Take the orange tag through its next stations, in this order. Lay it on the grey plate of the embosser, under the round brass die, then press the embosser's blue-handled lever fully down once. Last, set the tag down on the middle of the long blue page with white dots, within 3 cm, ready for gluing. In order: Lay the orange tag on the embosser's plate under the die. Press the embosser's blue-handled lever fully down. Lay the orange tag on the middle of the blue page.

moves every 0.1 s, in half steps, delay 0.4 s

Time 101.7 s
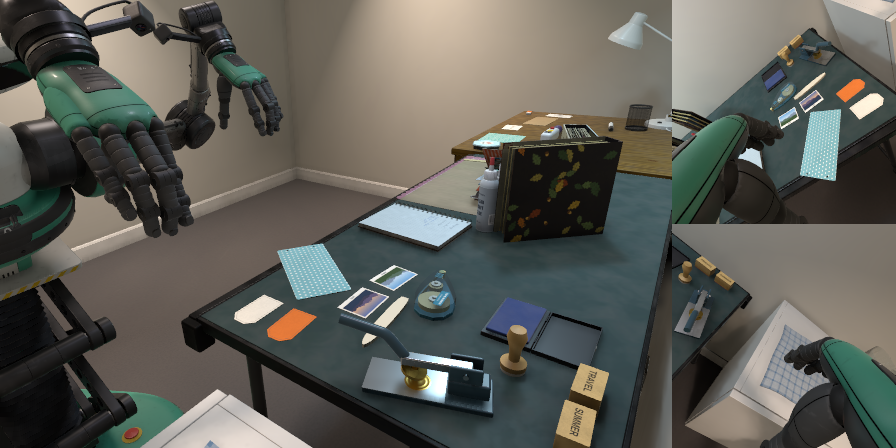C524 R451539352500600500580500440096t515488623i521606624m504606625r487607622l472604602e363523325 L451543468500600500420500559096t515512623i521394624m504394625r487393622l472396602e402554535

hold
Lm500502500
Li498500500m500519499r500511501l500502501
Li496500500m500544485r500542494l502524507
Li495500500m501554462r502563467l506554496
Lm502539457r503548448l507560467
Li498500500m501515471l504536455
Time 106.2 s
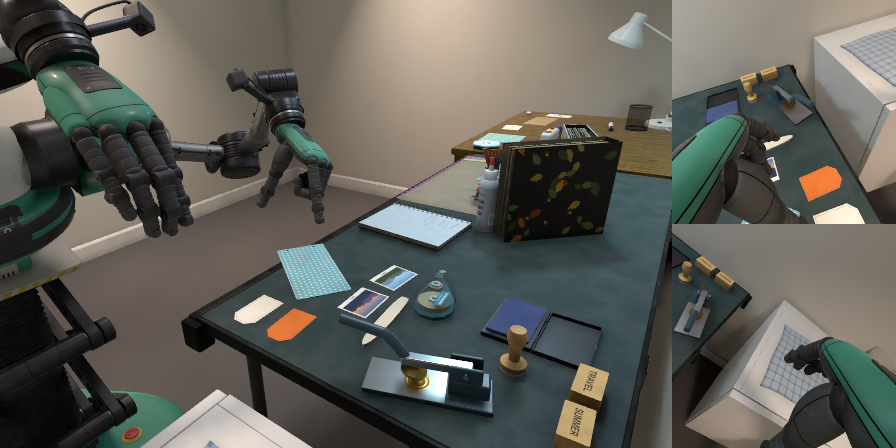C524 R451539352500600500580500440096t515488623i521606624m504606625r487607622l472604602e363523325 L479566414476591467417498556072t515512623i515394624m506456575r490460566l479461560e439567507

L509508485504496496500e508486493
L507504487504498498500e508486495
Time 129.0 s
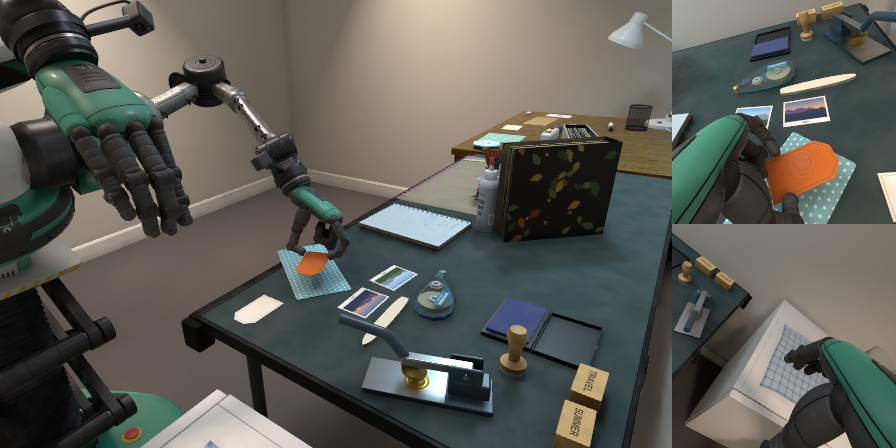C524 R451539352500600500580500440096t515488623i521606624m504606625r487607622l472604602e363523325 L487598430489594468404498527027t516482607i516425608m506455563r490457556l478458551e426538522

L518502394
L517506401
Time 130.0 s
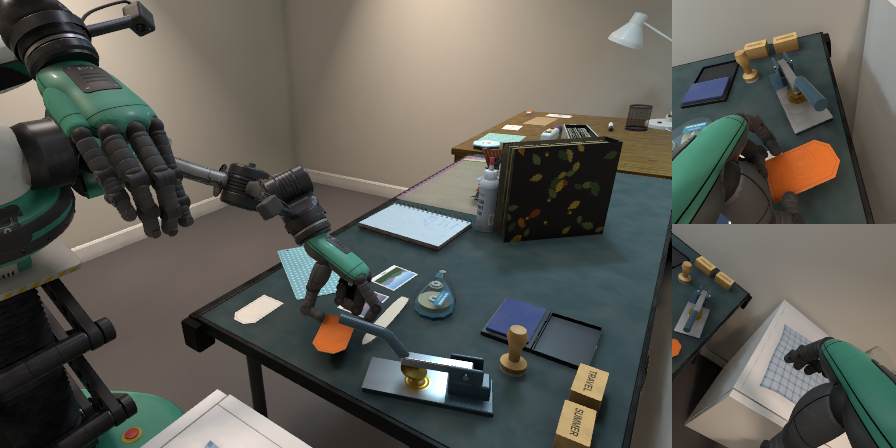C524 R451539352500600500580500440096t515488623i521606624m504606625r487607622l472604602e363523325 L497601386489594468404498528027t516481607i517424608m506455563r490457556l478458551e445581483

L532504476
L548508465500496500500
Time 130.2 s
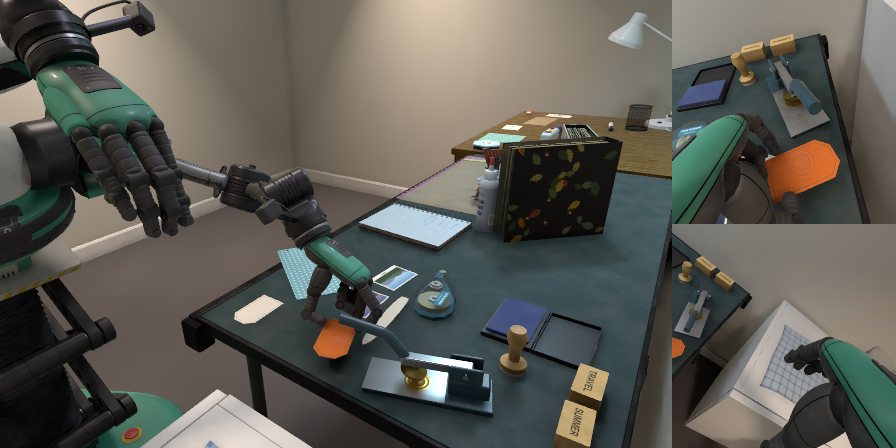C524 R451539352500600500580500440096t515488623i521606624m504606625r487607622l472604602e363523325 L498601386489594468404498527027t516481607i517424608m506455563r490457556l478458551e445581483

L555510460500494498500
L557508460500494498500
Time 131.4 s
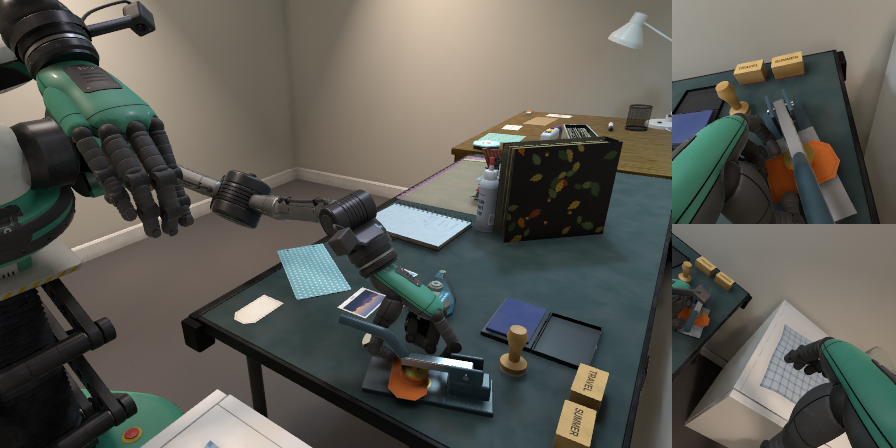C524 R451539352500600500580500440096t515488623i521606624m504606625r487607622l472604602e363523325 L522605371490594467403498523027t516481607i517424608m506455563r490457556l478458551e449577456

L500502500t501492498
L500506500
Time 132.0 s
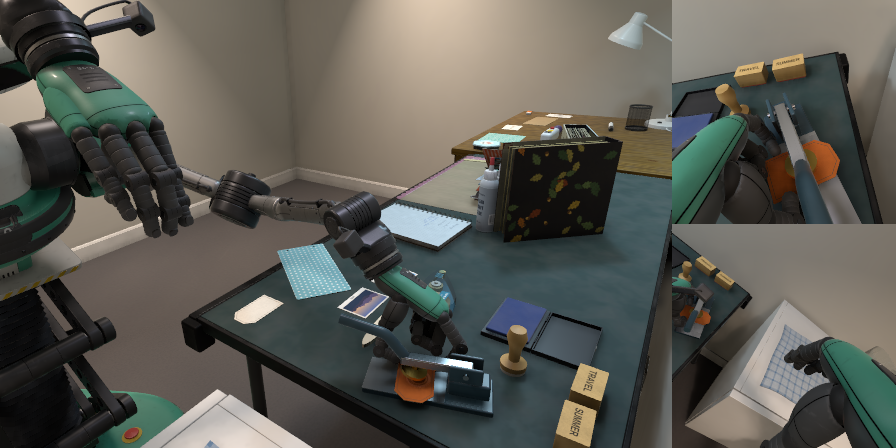C524 R451539352500600500580500440096t515488623i521606624m504606625r487607622l472604602e363523325 L523606370491594467403498523027t517482607i517425608m506455563r490457556l478458551e449577455

L500498500
hold
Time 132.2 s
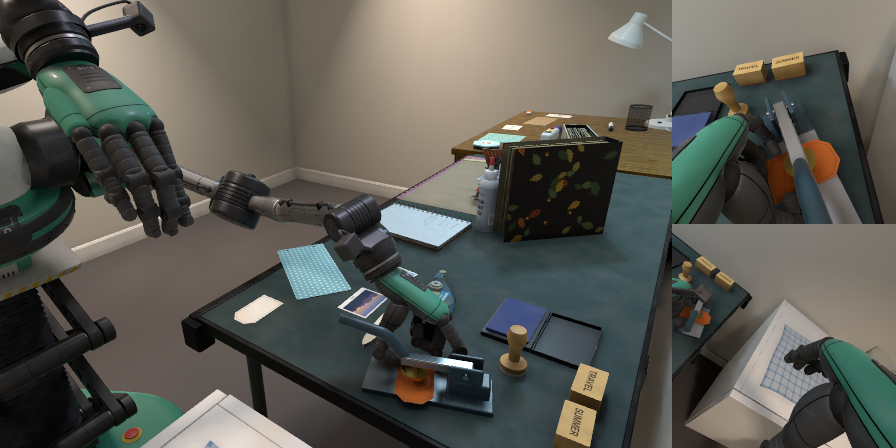C524 R451539352500600500580500440096t515488623i521606624m504606625r487607622l472604602e363523325 L523606370491594467403498523027t517482607i517425608m506455563r490457556l478458551e449577455

hold
hold
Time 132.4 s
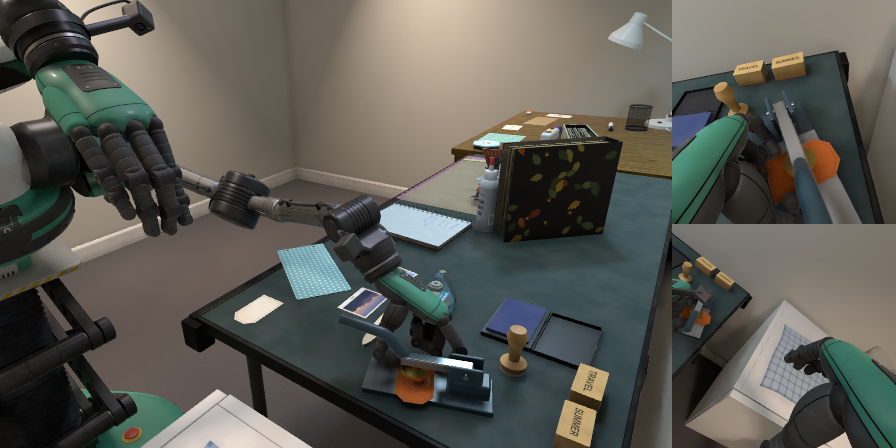C524 R451539352501600500580500440096t515488623i521606624m504606625r487607622l472604602e363523325 L523606370491594467403499523027t517482607i517425608m506455563r490457556l478458551e449577455

hold
L488494505t500490497i501510497
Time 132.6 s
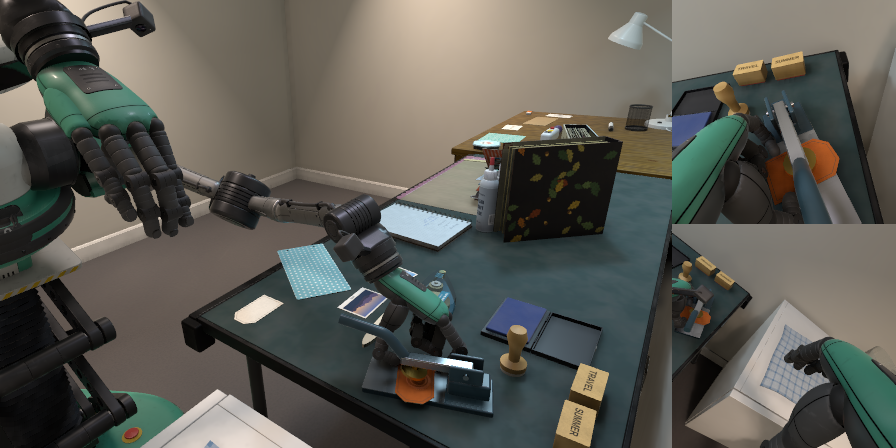C524 R451539352500600501580500440096t515488623i521606624m504606625r487607622l472604602e363523325 L523606370491594467403498523027t517482607i516425607m506455563r490457556l478458551e449577455

L477488512
L461486521
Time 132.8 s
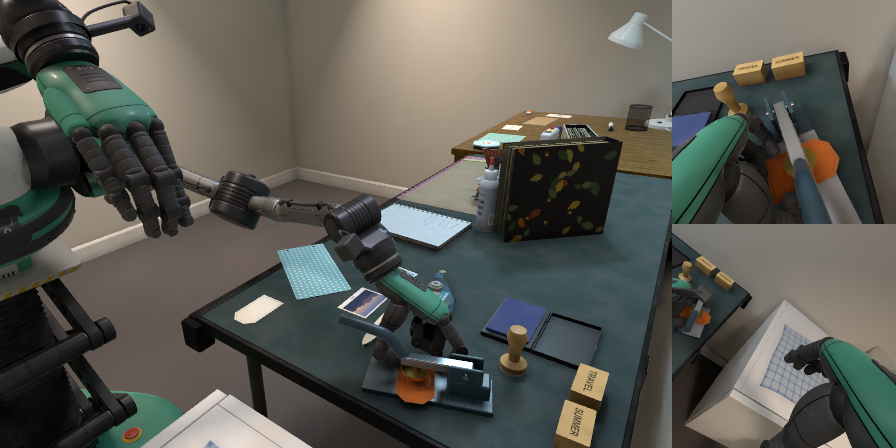C524 R451539352500600500580500440096t515488623i521606624m504606625r487607622l472604602e363523325 L523606370491594467403498523027t517482607i516425607m506455563r490457556l478458551e449577455

L446486528
L437478539
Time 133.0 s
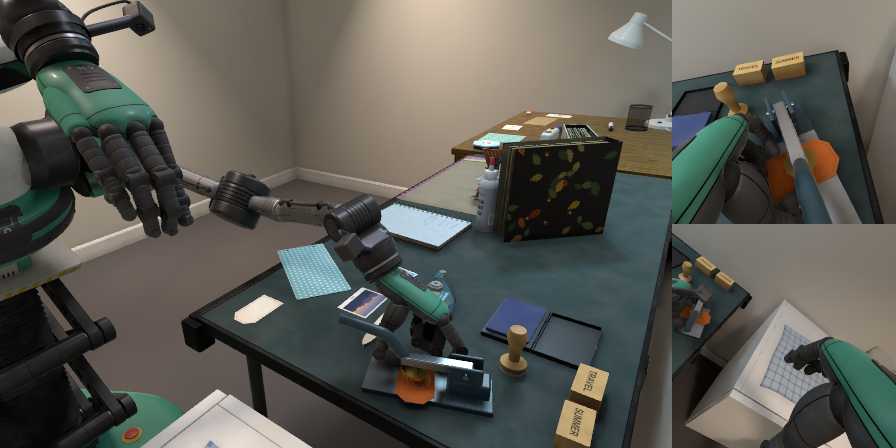C524 R451539352500600501580500440096t515488623i521606624m504606625r487607622l472604602e363523325 L523606370491594467403498522027t517482607i516425607m506455563r490457556l478458551e449577456

L435470547
L440470562
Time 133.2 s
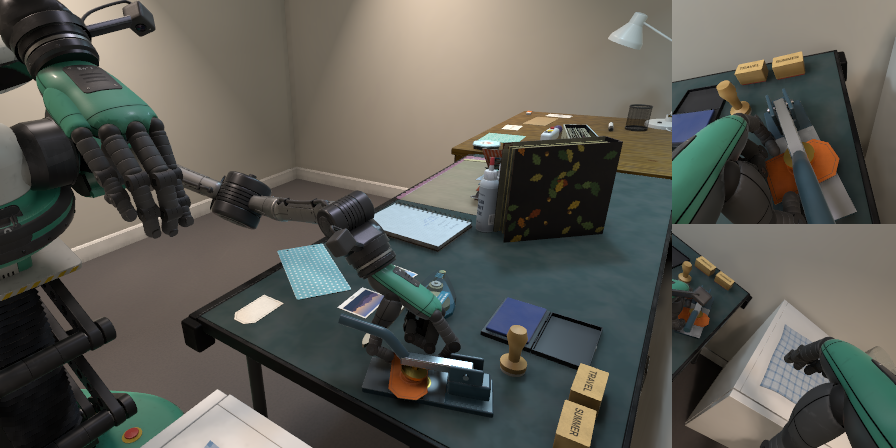C524 R451539352500600501580500440096t515488623i521606624m504606625r487607622l472604602e363523325 L520605372491594467403499522027t517482607i516424607m506455563r490457556l478458551e449578458

L447476578500502502500e489492593
L458486591
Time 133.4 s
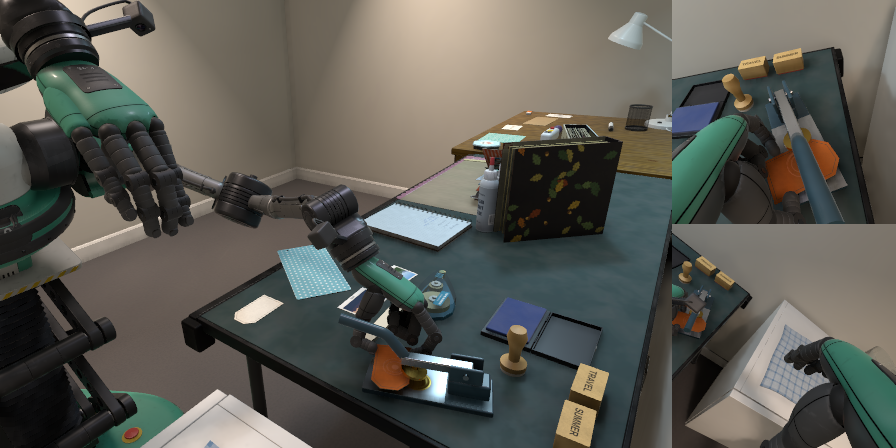C524 R451539352500600501580500440096t515488623i521606624m504606625r487607622l472604602e363523325 L514603375492594467402499522027t517482607i516424608m506455563r490457556l478458551e448580463

L465496601500502504500
L469500604500504504500
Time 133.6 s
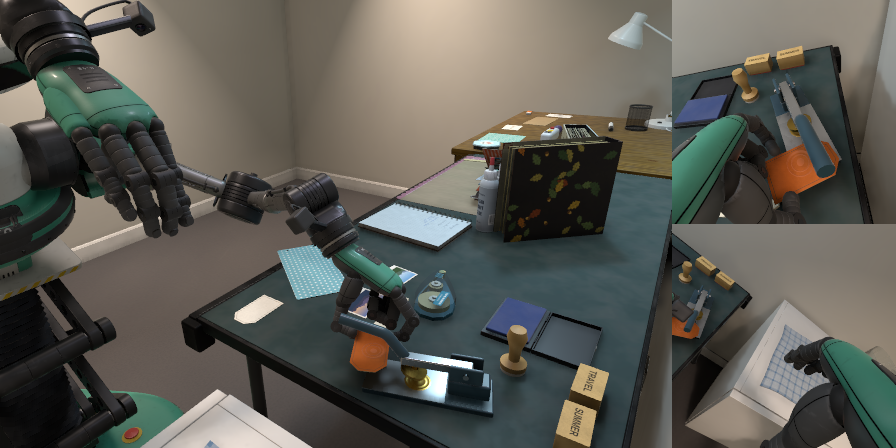C524 R451539352500600501580500440096t515488623i521606624m504606625r487607622l472604602e363523325 L507600380492594467402500522027t517481607i516424608m506455563r490457556l478458551e447581470

L471500604
L473498600
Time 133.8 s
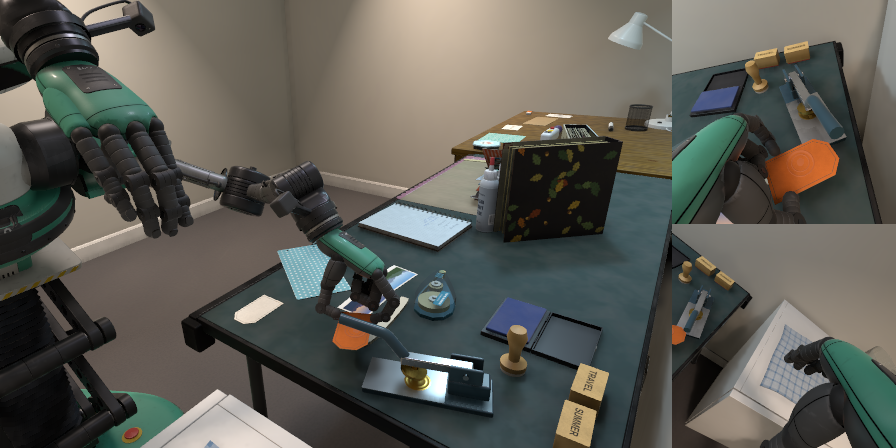C524 R451539352500600501580500440096t515488623i521606624m504606625r487607622l472604602e363523325 L501598391492594467403500522027t517481607i516424608m506455563r490457556l478458551e445580486

L475498596500502502500
L474498586
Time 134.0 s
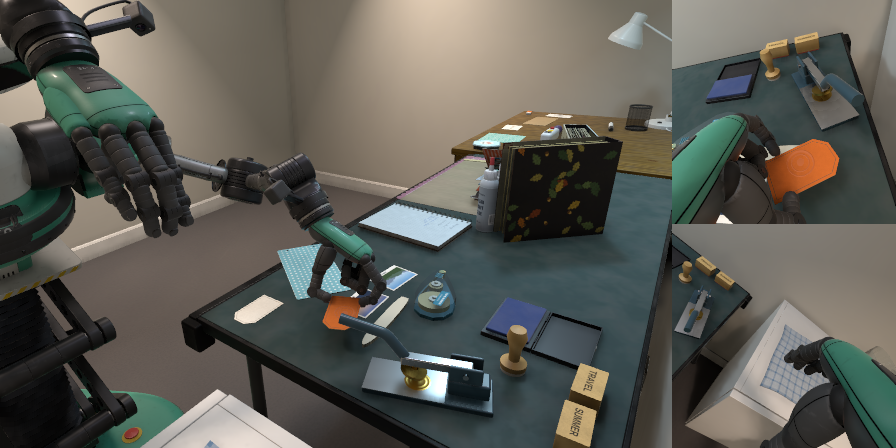C524 R451539352500600501580500440096t515488623i521606624m504606625r487607622l472604602e363523325 L498598402491594467403499523027t517481607i516424608m506455563r490457556l478458551e441577497

L474498578500504502500e450306556
L475498576e444326530
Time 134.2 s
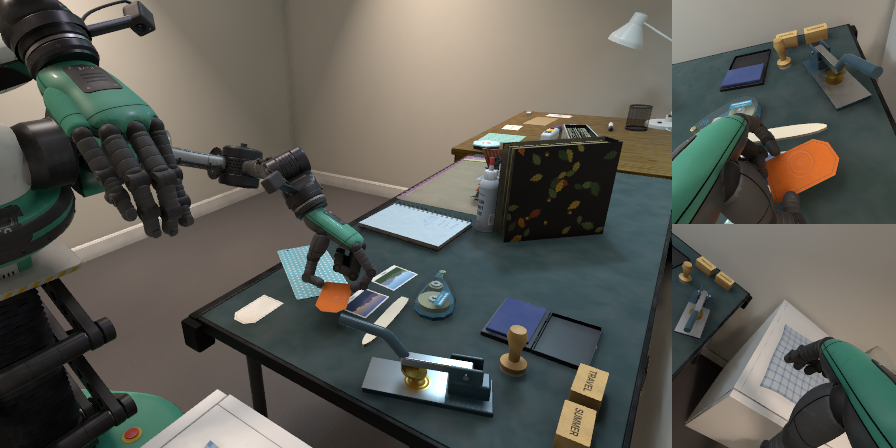C524 R451539352500600501580500440096t515488623i521606624m504606625r487607622l472604602e363523325 L495598412491594467403499524027t517481607i516424608m506455563r490457556l478458551e436570509

L480502586e435366519
L478510590e435400513
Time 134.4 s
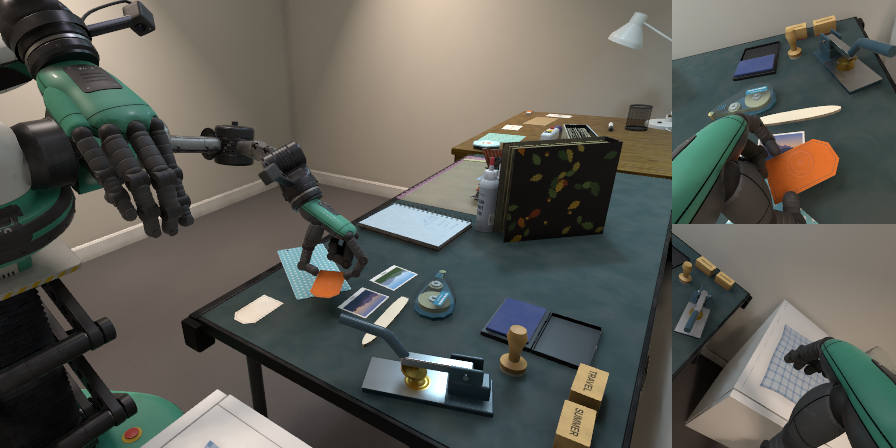C524 R451539352500600501580500440096t515488623i521606624m504606625r487607622l472604602e363523325 L493598419491594467403499524027t517481607i516424608m506455563r490457556l478458551e434563514

L478522580
L482528561500502500500
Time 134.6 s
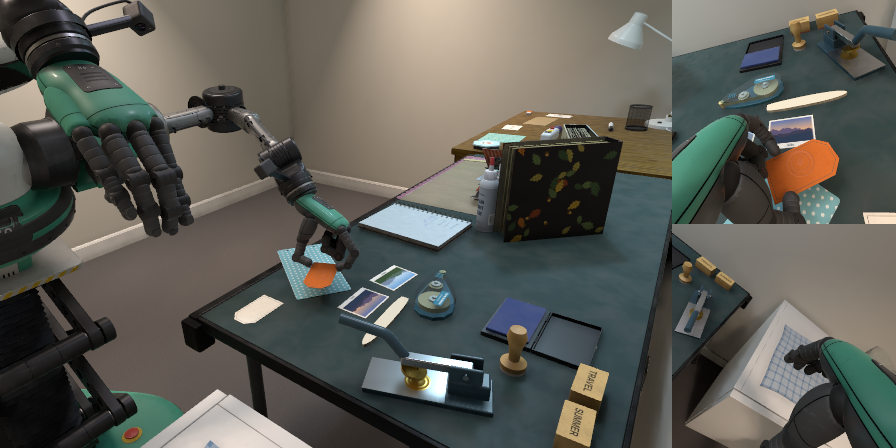C524 R451539352500600501580500440096t515488623i521606624m504606625r487607622l472604602e363523325 L490598427490594468403499526027t517481607i516424608m506455563r490457556l478458551e429543520

L487532543
L492528529
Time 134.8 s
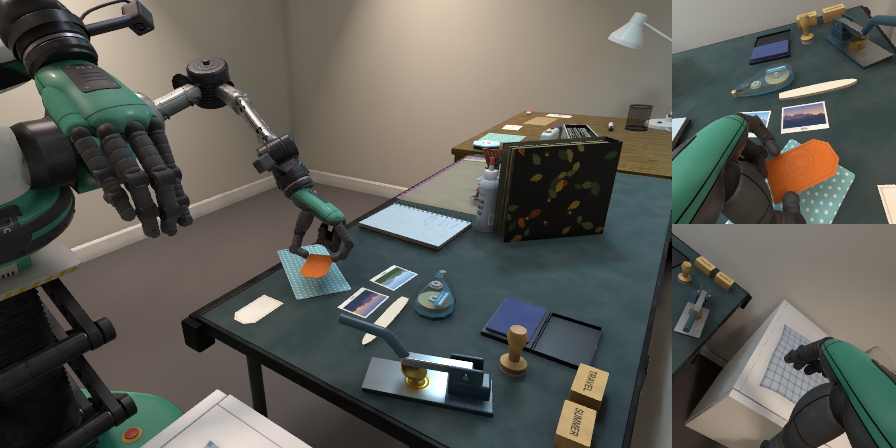C524 R451539352500600501580500440096t515488623i521606624m504606625r487607622l472604602e363523325 L487599435490594468403499526027t517481607i516424608m506455563r490457556l478458551e423528522

L495516514
hold
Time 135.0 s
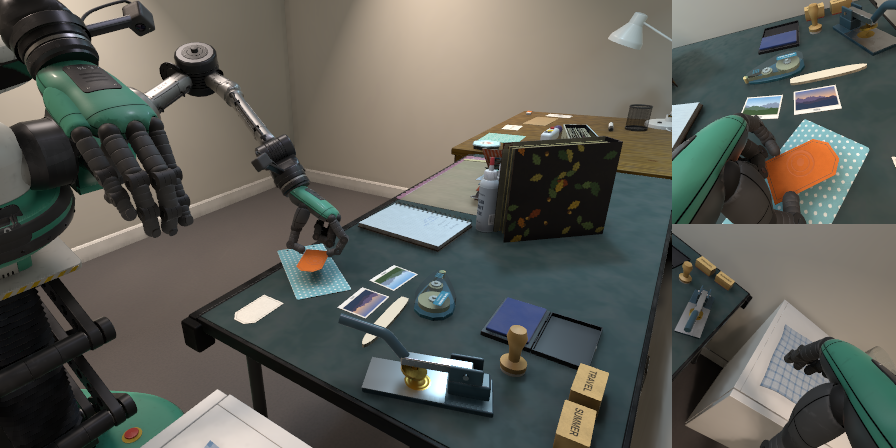C524 R451539352500600500580500440096t515488623i521606624m504606625r487607622l472604602e363523325 L485601443490594467403499526027t517481607i516424608m506455563r490457556l478458551e416521523

hold
hold
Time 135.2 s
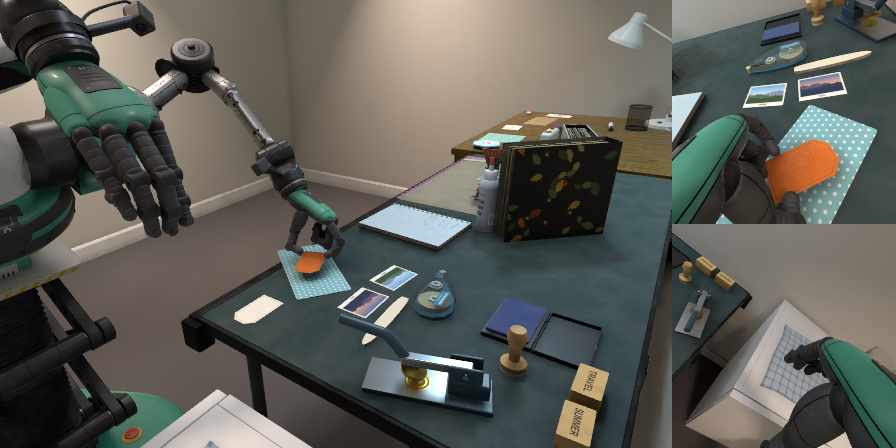C524 R451539352500600501580500440096t515488623i521606624m504606625r487607622l472604602e363523325 L484605447490594467404499527027t517481607i516424608m506455563r490457556l478458551e414518523

L500502500
L504506498
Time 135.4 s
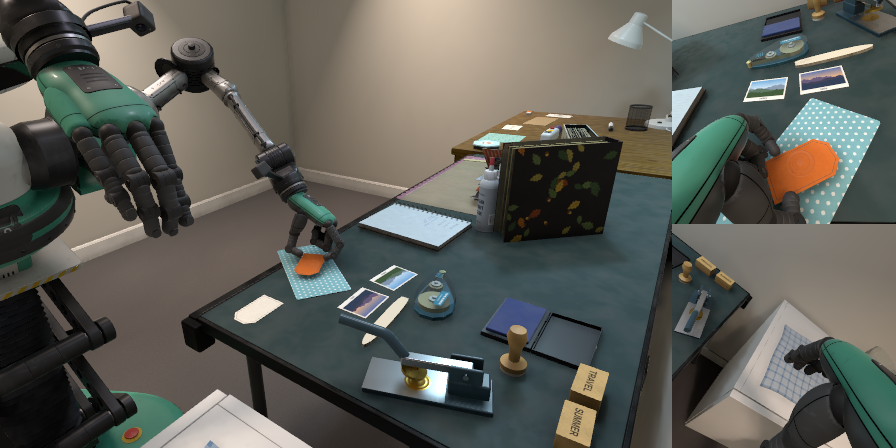C524 R451539352500600500580500440096t515488623i521606624m504606625r487607622l472604602e363523325 L483606448490594467404499527027t517481607i516424608m506455563r490457556l478458551e414518523

L504508498t498490497
L502508498
L500508500
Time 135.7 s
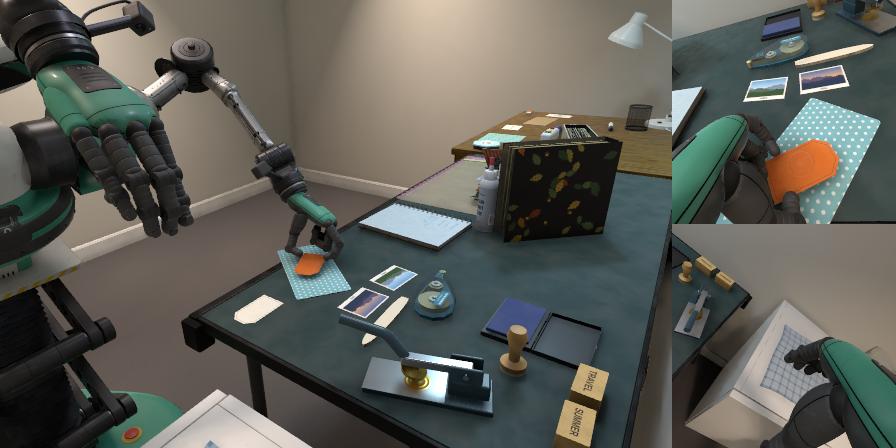C524 R451539352500600500580500440096t515488623i521606624m504606625r487607622l472604602e363523325 L483606448490594468404499527027t517481607i516424608m506455563r490457556l478458551e414518523

L500510500
hold
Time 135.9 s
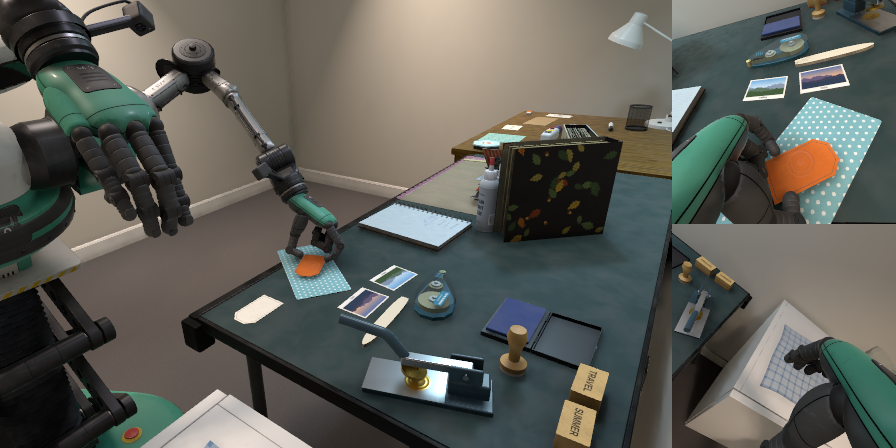C524 R451539352500600500580500440096t515488623i521606624m504606625r487607622l472604602e363523325 L484607448490594468404499527027t517481607i516424608m506455563r490457556l478458551e415519523

L498498500
hold
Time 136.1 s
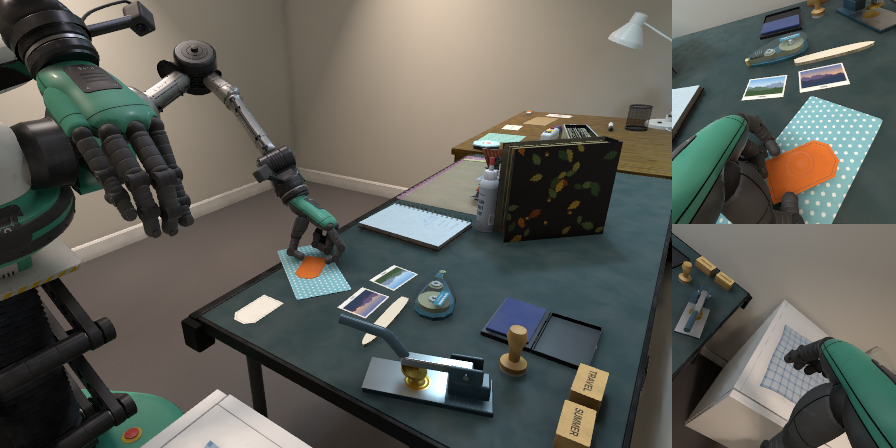C524 R451539352500600500580500440096t515488623i521606624m504606625r487607622l472604602e363523325 L484608448490594468404499527027t516481607i516424608m506455563r490457556l478458551e415520523

L500500500
hold
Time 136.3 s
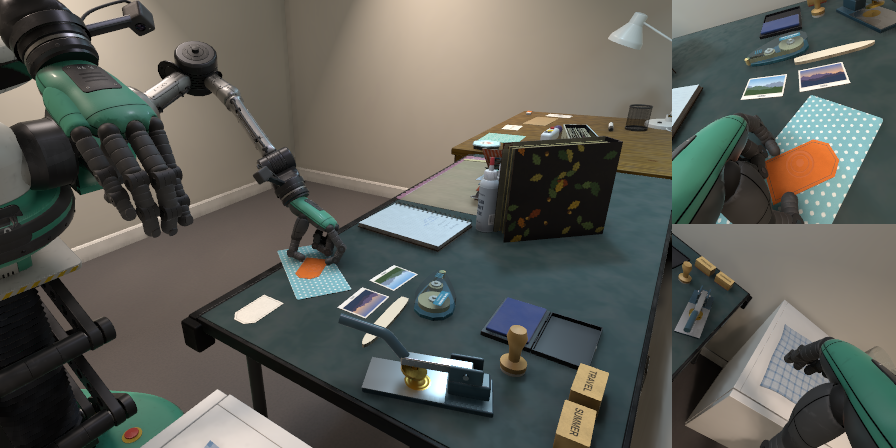C524 R451539352501600500580500440096t515488623i521606624m504606625r487607622l472604602e363523325 L484608448490594468404499527027t516481607i516424608m506455563r490457556l478458551e416520523

hold
hold
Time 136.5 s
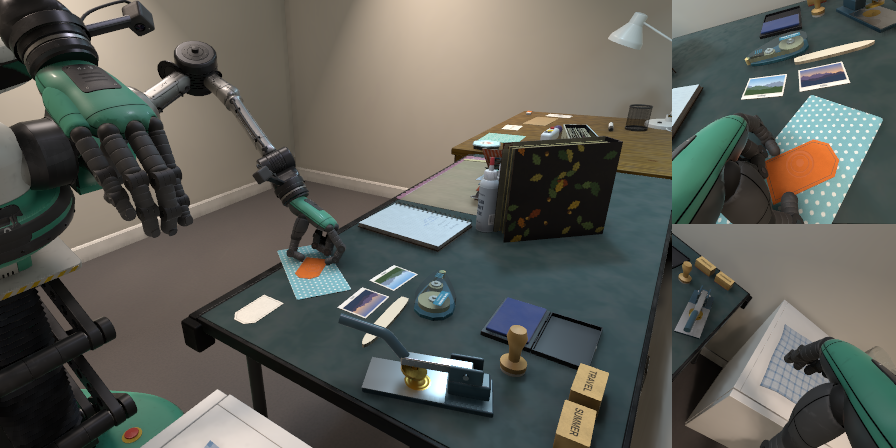C524 R451539352500600500580500440096t515488623i521606624m504606625r487607622l472604602e363523325 L484608448490594468404499527027t515481607i516424608m506455563r490457556l478458551e415520523

Lt500493498i501508497
Lt500498500i500502500
L500498500t500501500i500499500
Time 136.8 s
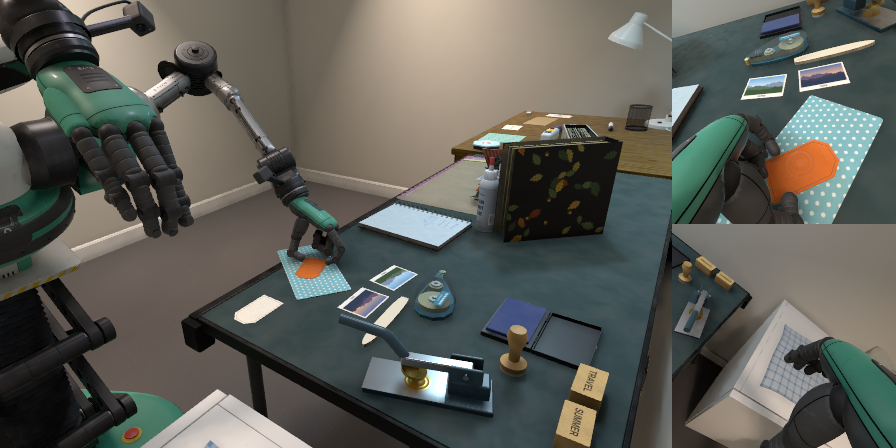C524 R451539352500600500580500440096t515488623i521606624m504606625r487607622l472604602e363523325 L484608448490594468404499527027t515481607i516424608m506455563r490457556l478458551e415520523

Lt499501500i500498500
Lt499502500i500497500
Lt500503501m500501504r500500503l501502502
Lm500501506r500501504l500501503
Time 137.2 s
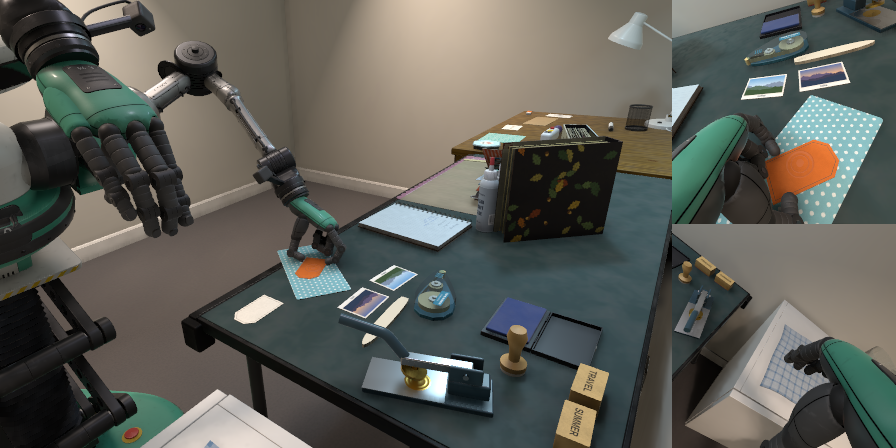C524 R451539352500600500580500440096t515488623i521606624m504606625r487607622l472604602e363523325 L484608448490594468404499527027t515482607i516424608m506455563r490457556l478458551e415520523

Lm500500506r500501503l501503503
Lt501501500m500500505r500500502l501502503
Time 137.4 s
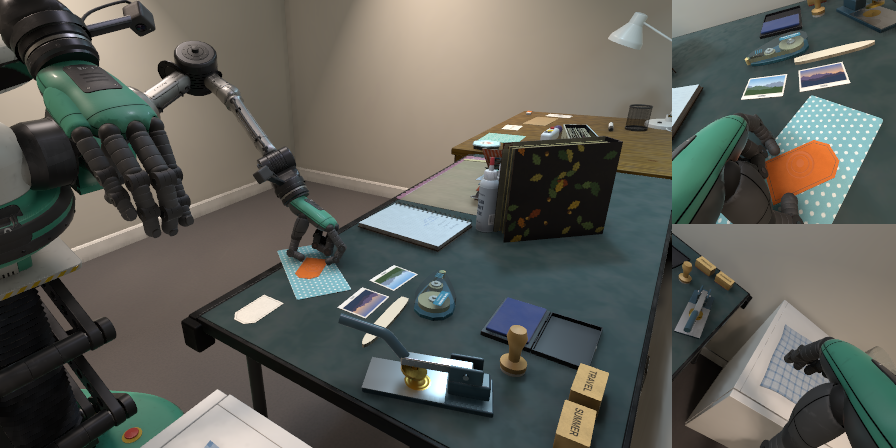C524 R451539352500600500580500440096t515488623i521606624m504606625r487607622l472604602e363523325 L484608448490594468404499527028t515482607i516423608m506455563r490457556l478458551e415520523

Lr500500502
L498494502
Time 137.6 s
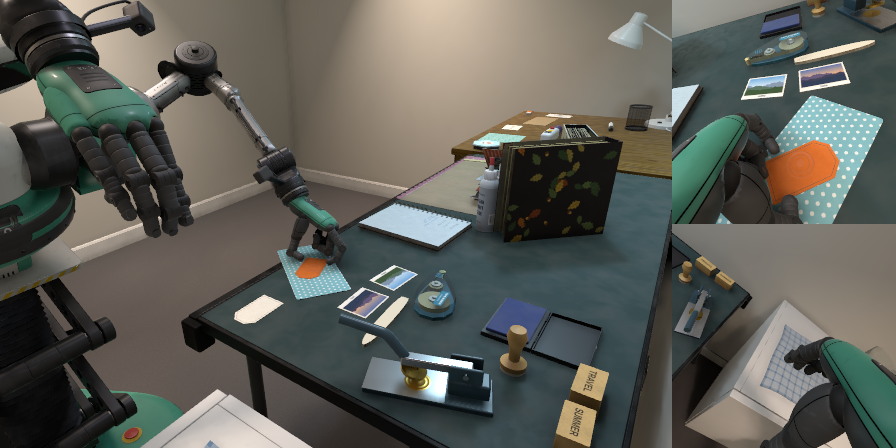C524 R451539352500600500580500440096t515488623i521606624m504606625r487607622l472604602e363523325 L484608448490594468404499527030t515484608i516421608m506456566r490458559l478459553e415520523

L500478502r500501502l500499501
L502456504m500500501l500500501
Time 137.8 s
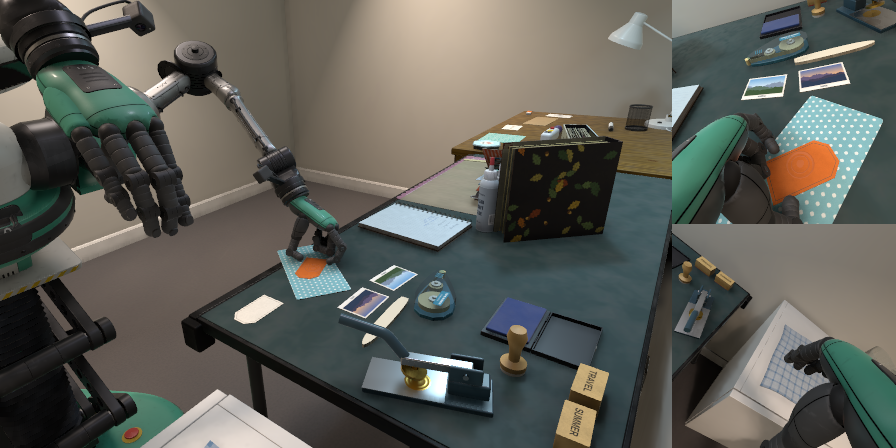C524 R451539352500600500580500440096t515488623i521606624m504606625r487607622l472604602e363523325 L484608448490594468404499527031t515485608i516421608m506456570r490458560l479461555e415520523

L505434512m500500502r499500502l500500502
L508420524r499500502
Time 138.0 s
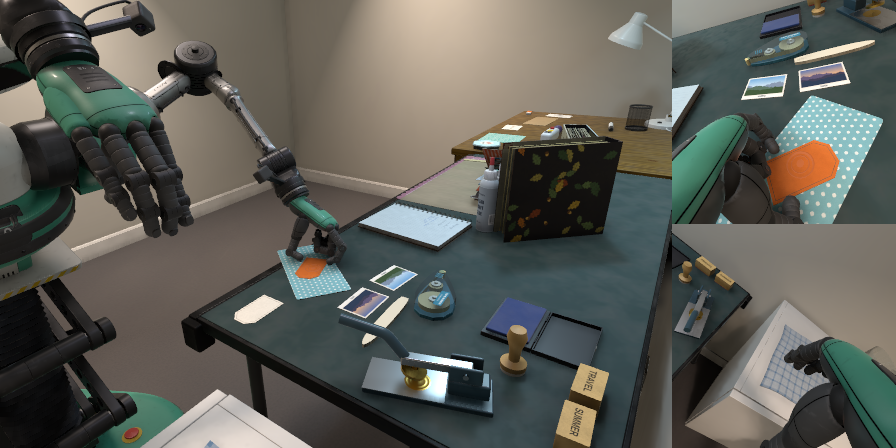C524 R451539352500600500580500440096t515488623i521606624m504606625r487607622l472604602e363523325 L484608448490594468404498527031t516485608i516421608m506456571r490458561l479461556e415520523

L511414535m500500502r500500502l500500502
L511416539
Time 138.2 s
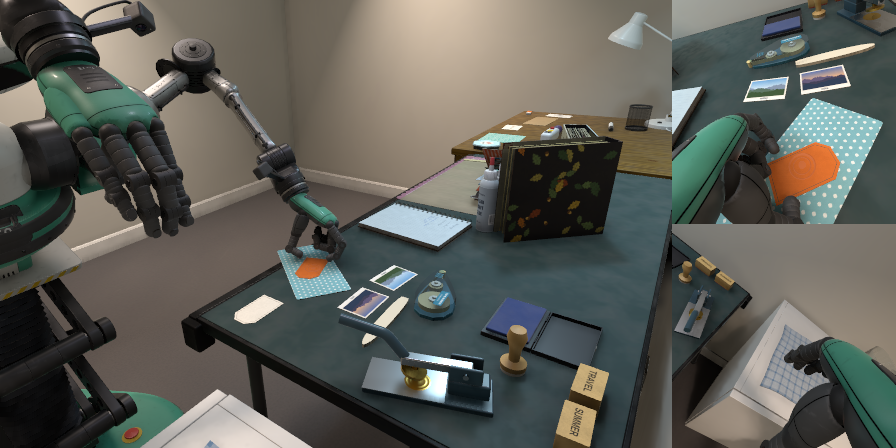C524 R451539352500600500580500440096t515488623i521606624m504606625r487607622l472604602e363523325 L484605448490594468404499527031t516485608i516421608m506456571r491459562l479461556e414519523

L510434531r500500501l500500501
L508456522r500501501
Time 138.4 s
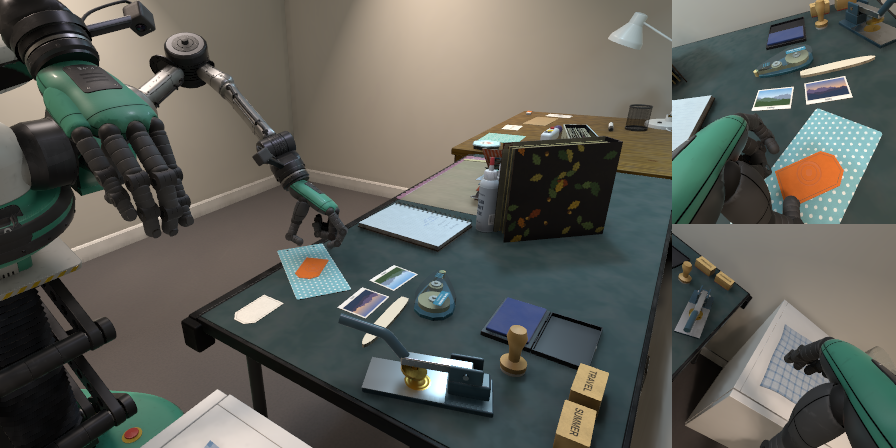C524 R451539352500600501580500440096t515488623i521606624m504606625r487607622l472604602e363523325 L485598450490594468404499527031t516485608i516421608m506456573r490459563l479461557e411516523

L503478508
hold
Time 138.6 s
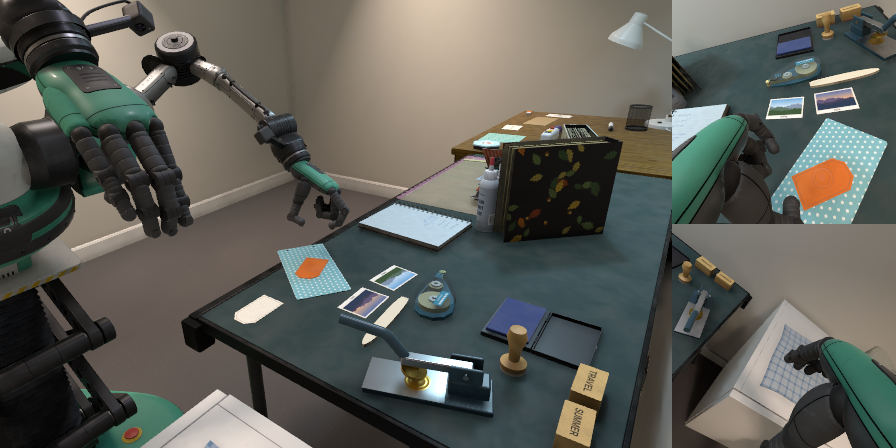C524 R451539352500600501580500440096t515488623i521606624m504606625r487607622l472604602e363523325 L486586455490594468404499527031t516485608i516421608m506456574r490459565l479461559e404515526

L500500500
hold
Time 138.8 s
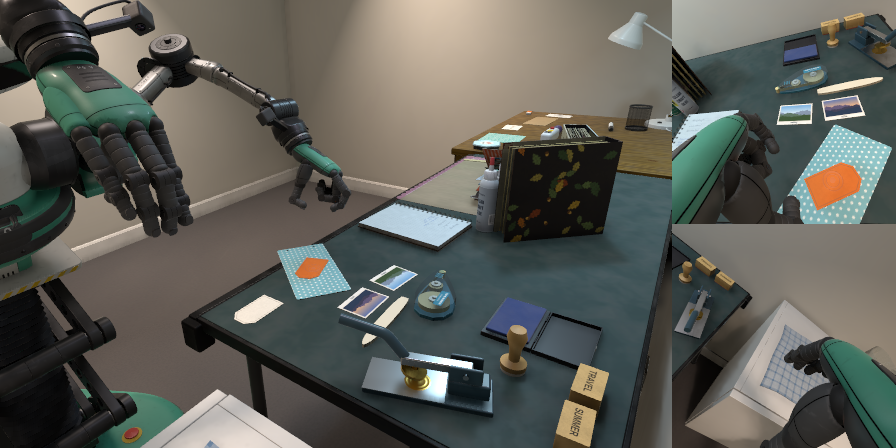C524 R451539352500600500580500440096t515488623i521606624m504606625r487607622l472604602e363523325 L486581457490594468404499527031t516485608i516421608m506456574r490459565l478461559e401516527

hold
hold
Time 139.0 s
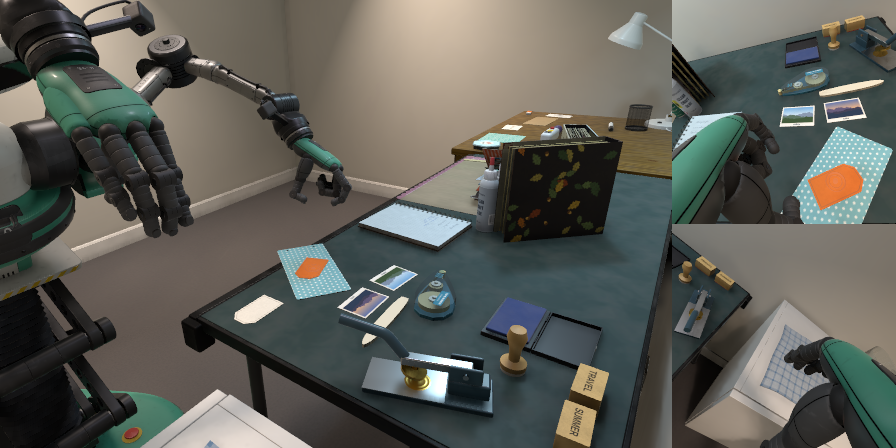C524 R451539352500600501580500440096t515488623i521606624m504606625r487607622l472604602e363523325 L487580458489594468404499527031t516485608i516421608m506456574r490460566l478461559e401516528

hold
hold
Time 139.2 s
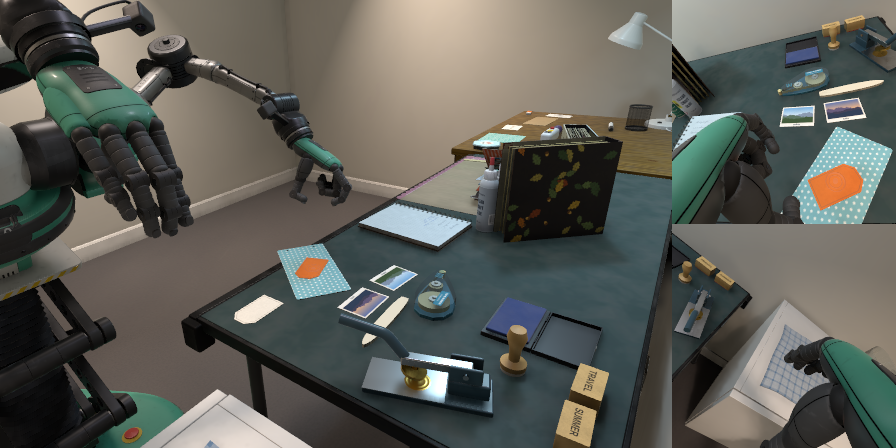C524 R451539352500600500580500440096t515488623i521606624m504606625r487607622l472604602e363523325 L487581458489594468404498527031t516485608i516421608m506456574r490460566l478461559e401516528

hold
hold
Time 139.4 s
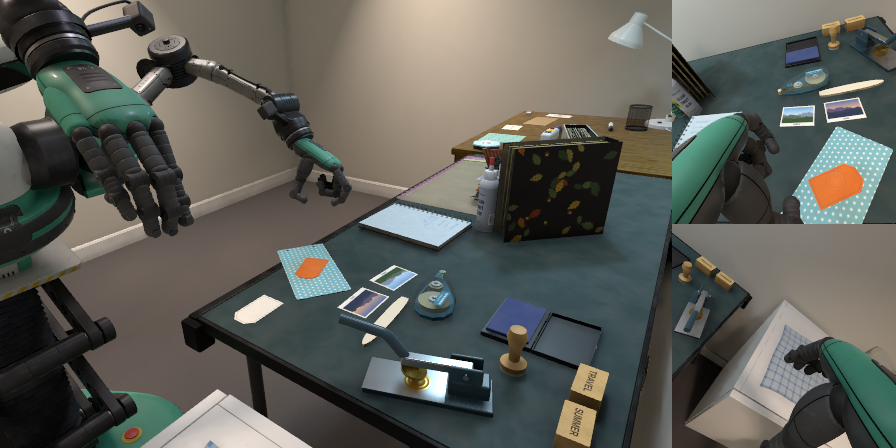C524 R451539352500600500580500440096t515488623i521606624m504606625r487607622l472604602e363523325 L487581458489594468404498527031t516485608i516421608m506456574r490460566l478461559e401516528

hold
hold
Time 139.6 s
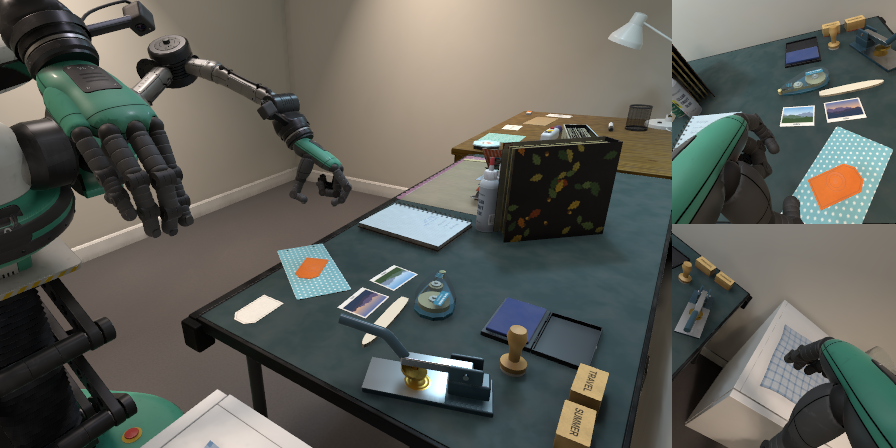C524 R451539352500600500580500440096t515488623i521606624m504606625r487607622l472604602e363523325 L487581458489594468404498527031t516485608i516421608m506456574r490460566l478461559e401516528

hold
hold
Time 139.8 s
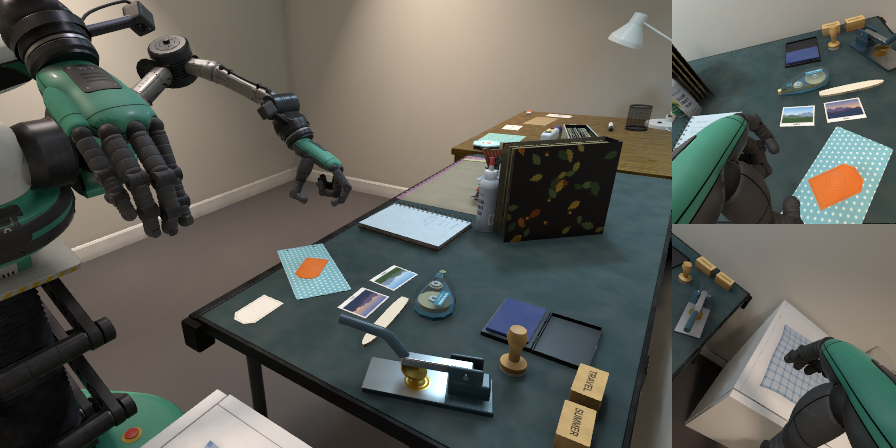C524 R451539352500600500580500440096t515488623i521606624m504606625r487607622l472604602e363523325 L487581458489594468404498527031t516485608i516421608m506456574r490460566l478461559e401516528

done
